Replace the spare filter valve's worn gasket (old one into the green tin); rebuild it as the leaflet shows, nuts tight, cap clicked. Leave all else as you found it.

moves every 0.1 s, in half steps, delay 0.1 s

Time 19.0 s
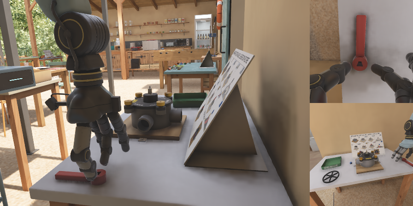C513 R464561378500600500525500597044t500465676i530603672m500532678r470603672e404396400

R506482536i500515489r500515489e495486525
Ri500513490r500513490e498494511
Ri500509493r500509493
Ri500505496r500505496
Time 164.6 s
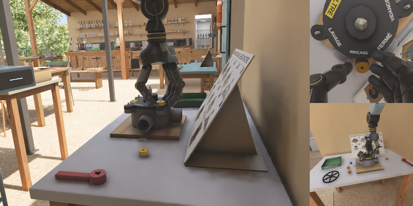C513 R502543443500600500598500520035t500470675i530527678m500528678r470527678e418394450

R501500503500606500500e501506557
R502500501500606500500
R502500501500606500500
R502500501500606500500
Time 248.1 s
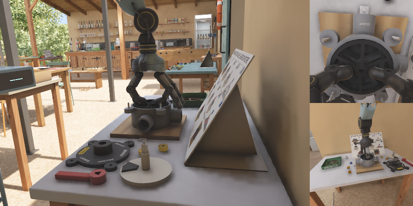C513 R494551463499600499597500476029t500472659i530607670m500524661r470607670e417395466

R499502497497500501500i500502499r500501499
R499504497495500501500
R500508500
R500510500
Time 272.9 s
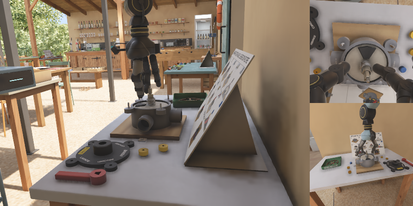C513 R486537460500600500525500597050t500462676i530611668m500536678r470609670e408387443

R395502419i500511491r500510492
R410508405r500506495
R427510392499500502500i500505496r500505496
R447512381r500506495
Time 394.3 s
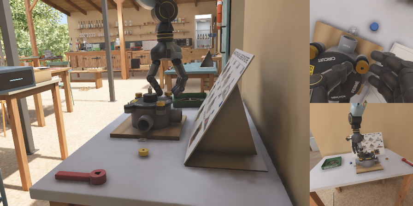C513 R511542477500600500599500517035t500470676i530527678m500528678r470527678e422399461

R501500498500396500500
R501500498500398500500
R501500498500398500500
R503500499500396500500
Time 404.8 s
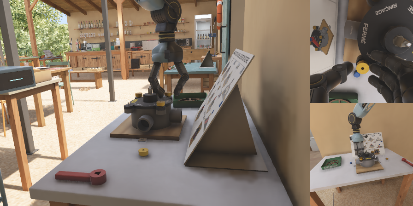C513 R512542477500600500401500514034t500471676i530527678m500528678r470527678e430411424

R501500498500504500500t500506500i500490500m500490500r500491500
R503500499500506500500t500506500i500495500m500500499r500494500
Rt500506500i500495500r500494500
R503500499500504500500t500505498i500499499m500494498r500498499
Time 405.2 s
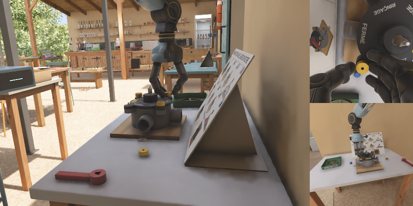C513 R512542477500600500401500516025t500477676i530519678m500525679r470520678e430411424

R500500500500524500500t500508496i500497498m500488497r500497498
R498500499500562500500t500511495i500495498m500486497r500496498
R498500499500590500500
R498498499500602500500m500486497r500497499
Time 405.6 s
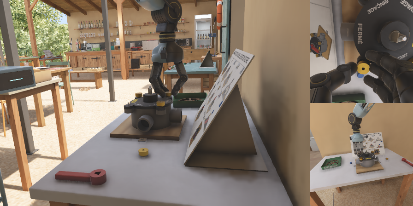C513 R512542476500600500406500535023t500480675i530516677m500526679r470516677e429410426

R498498499500604500500r500498499
R498498499500604500500
R497498498500604500500t500511496i500499500r500499500
R498500499500604500500
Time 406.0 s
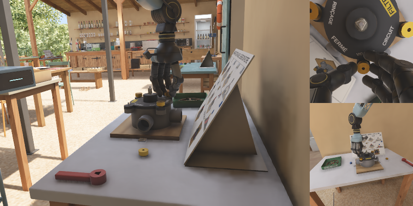C513 R512542476500600500453499588022t500480675i530513676m500526679r470513676e427405435

R497498501500604500500
R497498501498604499500
R497500501498604499500
R499498502500604500500
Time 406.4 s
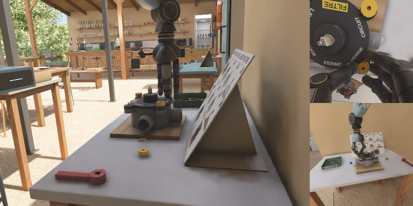C513 R511543476500600500524500597022t500480675i530512676m500526679r470513676e425402444

R499498502500602500500
R499498502500602500500
R501500503500604500500
R501500503500604500500
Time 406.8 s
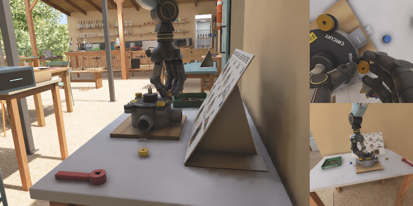C513 R510542476500600500582500557022t500480675i530512676m500526679r470513676e423400454

R501498503500604500500e490496557
R501498503500604500500
R502498501500604500500
R502500501500604500500
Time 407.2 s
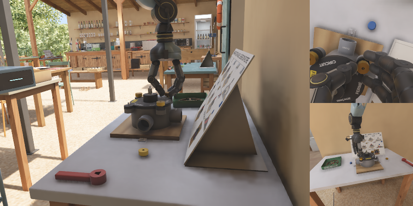C513 R510543477500600500599500487022t500480675i530512676m500525679r470513676e422399464

R503500502500604500500
R504500500500604500500
R503500499500602500500
R503500499500602500500
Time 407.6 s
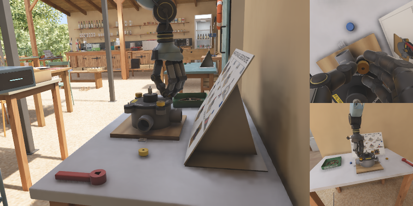C513 R511543478500600500565500424022t500480675i530512676m500525679r470513676e420400474

R504500498500604500500
R504500498500604500500i500499500m500485496r500499500
R504500498502604501500
R504500498502604501500
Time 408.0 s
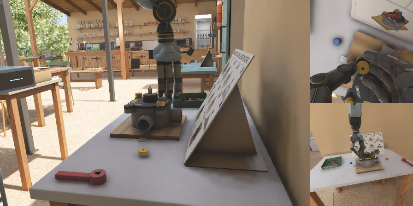C513 R511543478500600500498500400022t500480675i530512676m500525679r470513676e419402483

R502500497500604500500
R502500497500602500500
R502500497500602500500
R502500497500604500500
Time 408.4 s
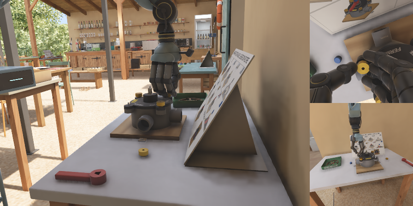C513 R512543477500600500432500427022t500480675i530511676m500525680r470512676e419405492

R500500496500602500500
R500500496500574500500
R499500497500536500500
hold
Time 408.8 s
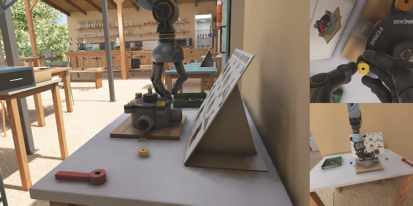C513 R512543477500600500401500484022t500480675i530511676m500526680r470512676e418409500

hold
Rt500510497m500486496
R498500499501490498500t500505499m500493499
R498500499501458498500t500499500m500500501
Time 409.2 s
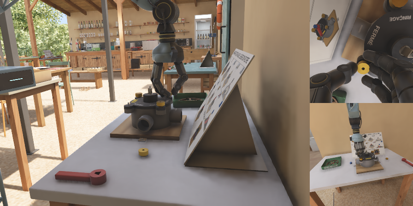C513 R512543477500600500401500488022t500480675i530511676m500525680r470512676e418410501

R497500501500422500500i500501500m500501500r500501500
R497500501500402500500
R497500501500398500500t500500499i500502500m500501499r500502500e504482463
R497500501498396499500t500499499i500503500m500502500r500503500
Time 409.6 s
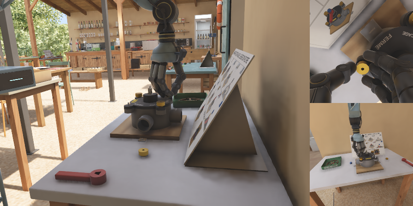C513 R512543477500600500416500446025t500478676i530512676m500527680r470512676e418407495

R496500502498396499500t500495500i500508501m500505500r500508501
R497498501500396500500t500492499i500512501m500505499r500512501
R498498499500396500500t500493500i500511502r500511502
R500498500500396500500t500496500i500508501m500501499
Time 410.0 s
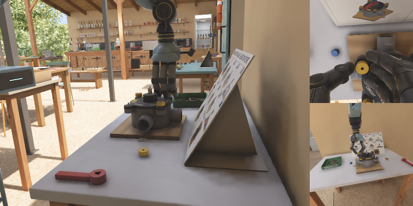C513 R511543477500600500473500404033t500474676i530519677m500530679r470519677e419403487

R497500501500396500500m500498500r500504501
R497500498500398500500m500497499
R497500498500398500500i500501500m500497499
R498498499500396500500
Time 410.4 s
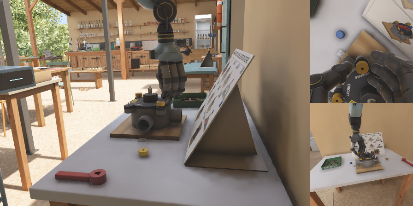C513 R511543477500600500545500411037t500470676i530527678m500530678r470527678e420401477

R498498499500396500500i500501500
R499500497500398500500m500499500
R499500497500398500500
R499500497500396500500
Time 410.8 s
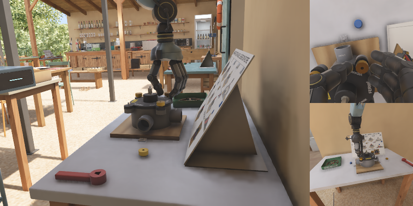C513 R511543477500600500593500463035t500470676i530527678m500528678r470527678e421399468

R499498497500396500500
R499498497500398500500
R501500498499398502500
R501500498499396502500
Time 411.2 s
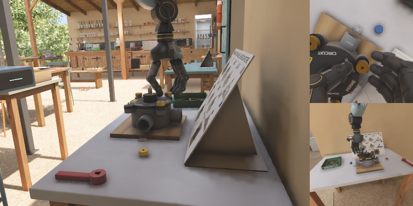C513 R511542477500600500594500534035t500470676i530528678m500528678r470527678e423399458

R502500497500396500500
R502500497500398500500
R501500498500398500500
R502500501500396500500
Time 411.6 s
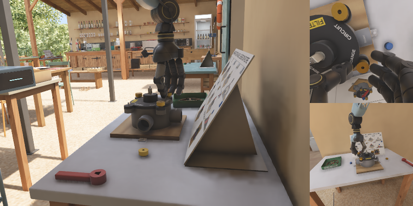C513 R511542476500600500547500588035t500470676i530528678m500528678r470527678e425401448

R501500498500396500500
R503500499500398500500
R502502501500398500500
R502500501500396500500
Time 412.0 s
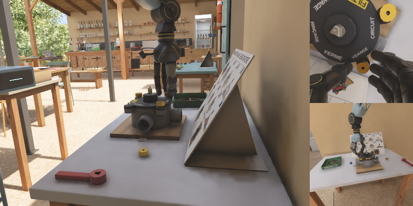C513 R511542476500600500476500597035t500470676i530528678m500528678r470527678e427404439

R500500500500396500500
R502500501500398500500
R501500503500400500500
R501500503500404500500
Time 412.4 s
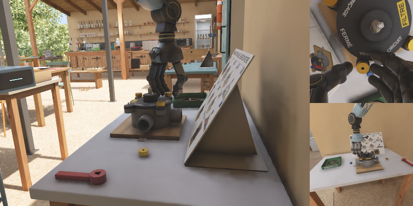C513 R512542476500600500418500557035t500470676i530528678m500528678r470527678e428408430

R500500500500436500500
R500500500501472498500
hold
hold
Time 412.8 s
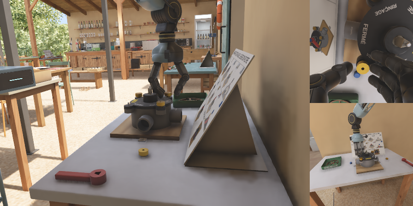C513 R512542477500600500401500513035t500470676i530528678m500528678r470527678e430411424

R500500500500502500500
Rt500502500i500497500m500498500r500497500
R501500498500504500500t500506500i500494500m500494500r500493500
R501500498t500509500i500491500m500491500r500490500
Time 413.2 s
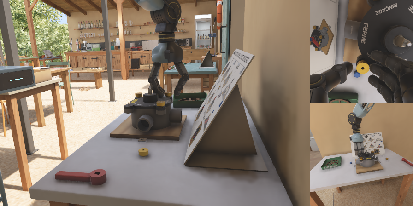C513 R512542477500600500401500514034t500470676i530527678m500527678r470527678e430411424

R501500498500504500500t500510500i500495500m500501500r500495500
R502500501500504500500t500504500i500495500r500495500
R503500499500504500500t500499500i500499500m500498499r500499500
R500500500500522500500t500502499i500498499m500493499r500497499
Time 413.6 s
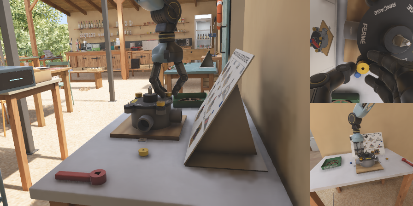C513 R512542477500600500401500516026t500478676i530520678m500527678r470519678e430411424

R498500499500558500500t500508497i500497499m500491499r500496499
R498500499500588500500t500513495i500495498m500490498r500494498
R499500497500602500500
R499498497500604500500i500496499m500489497r500496498
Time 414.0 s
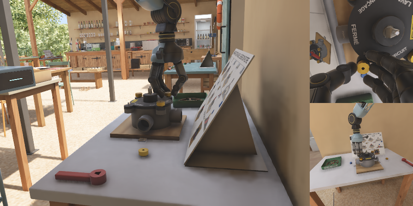C513 R512543476500600500413500549022t500480675i530517677m500526679r470515677e429408428

R497500498500604500500
R497498498500604500500t500510497m500488497
R497498501500604500500r500499500
R497498501500602500500
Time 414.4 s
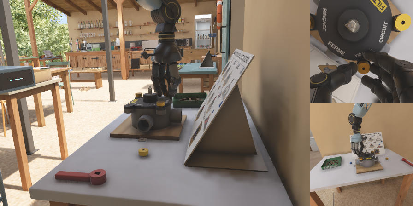C513 R512543476500600500468500595022t500481675i530513676m500526679r470511675e427404437

R497500501500602500500
R499500502500604500500
R499500502500604500500t500511496i500499500m500487496r500499500
R499500502500604500500
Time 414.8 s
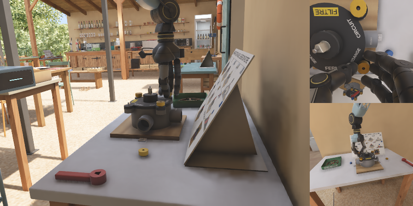C513 R511543476500600500539500592022t500481675i530513676m500526679r470510675e425401447

R501500503500604500500
R501500503500604500500
R501500503500604500500
R501500503500604500500
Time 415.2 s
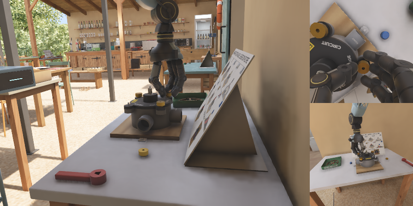C513 R510543476500600500591500542022t500481675i530512676m500526679r470510675e423400456

R503500502500602500500
R503500502500602500500
R503500502500604500500
R504500500500604500500
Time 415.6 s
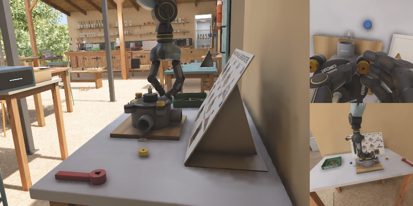C513 R510543477500600500596500472022t500481675i530512676m500526679r470510675e422399465

R504500500500604500500
R504500500500604500500e492508556
R504500498500604500500
R504500498500604500500
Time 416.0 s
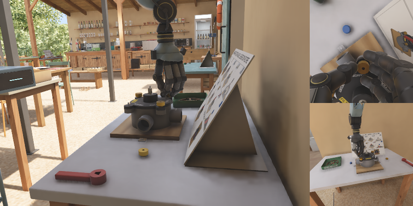C513 R511543478500600501552501415022t500481675i530512676m500526679r470509675e420400475

R504500498500604500500
R504500498500602500500
R503500495499602502500
R503500495499604502500
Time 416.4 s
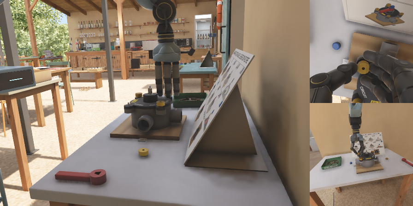C513 R511543478500600501482501402022t500481675i530512676m500526679r470509675e419403485

R503500495500604500500
R500500496500604500500
R500500496500604500500
R500500496500602500500
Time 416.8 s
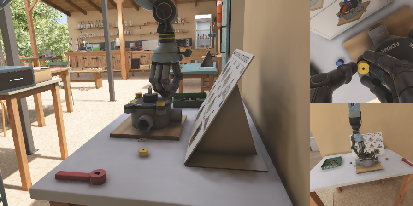C513 R512543477500600500421500439022t500481675i530512676m500526679r470509675e419406494

R500500496500578500500
R499500497500540500500
hold
hold
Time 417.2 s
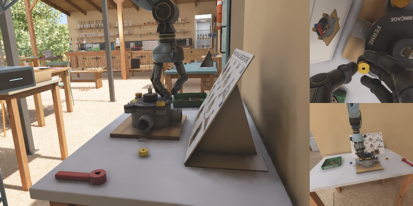C513 R512543477500600500401500488022t500481675i530512676m500526679r470509675e418410501

Rt500510496i500499500
R497500498500498500500t500505498m500493499
R497500498500490500500t500499500i500501500m500500501
R496500500500458500500m500501500r500501500
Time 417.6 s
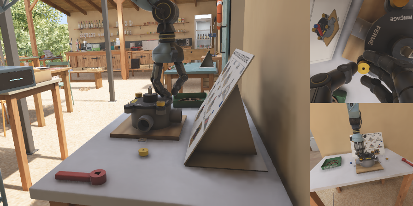C513 R512543477500600500401500487023t500480675i530511676m500526679r470509675e418410501

R497500501500424500500i500502500
R497500501500402500500t500500499i500502500m500502499r500502500
R497500501500396500500t500500499i500502500m500502500r500503500
R496500502500394500500t500495500i500507501m500505500r500507501
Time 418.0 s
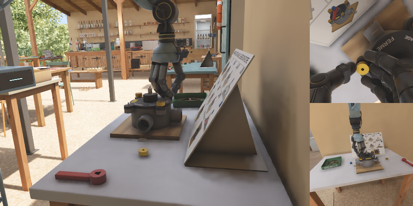C513 R512543477500600500421500439027t500478676i530513676m500528679r470511675e419407495

R496498502498394499500t500492500i500512502m500506500r500514502
R496498502498396499500t500491500i500511502r500513502
R497498501500396500500t500495500i500508501m500502499r500510501
R498500499500396500500t500499500m500499500r500505501e507490457
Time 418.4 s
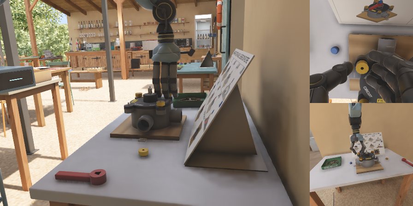C513 R511543477500600499482499402040t500470676i530524678m500533679r470524677e419403486

R498500499500398500500m500497499
R497500501500398500500i500501500m500497500
R498498499500396500500m500497500r500501500
R499498497500396500500i500501500m500497500
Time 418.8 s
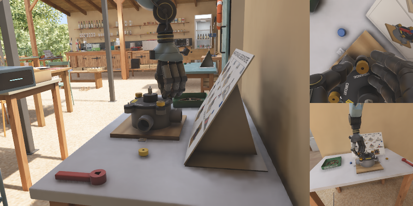C513 R511543477500600500552500415038t500470676i530527678m500531678r470527678e420401477

R498498499500398500500m500497500
R498500499500398500500
R499500497500396500500
R499500497500396500500
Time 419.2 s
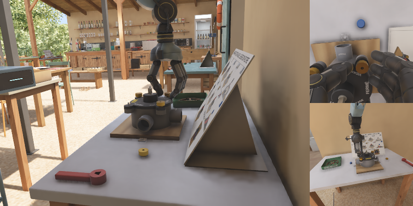C513 R511543477500600500596500472035t500470676i530528678m500528678r470528678e421400468

R499498497500398500500
R500500496499398502500
R502500497499396502500
R501500498500396500500
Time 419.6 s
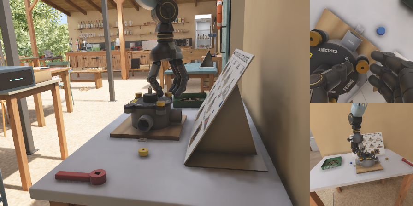C513 R511543476500600500590500543034t500470676i530528678m500528678r470528678e423400458

R501500498500398500500
R501500498500398500500
R503500499500396500500
R501500498500396500500
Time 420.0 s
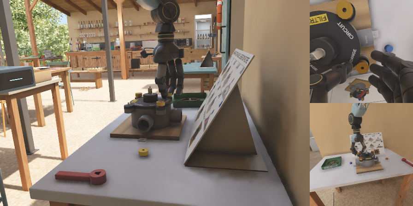C513 R511543476500600500539500592034t500470676i530528678m500528678r470528678e425401448

R501500498498396499500
R503500499500398500500
R502500501500398500500
R502500501500398500500
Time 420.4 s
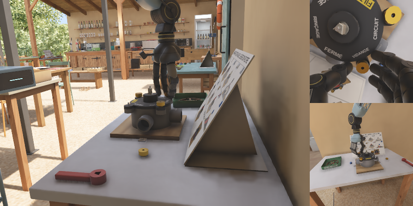C513 R512543476500600500468500595034t500470676i530528678m500528678r470528678e427404439

R499500502500396500500
R502500501500396500500
R500500500500398500500
R501502503500406500500
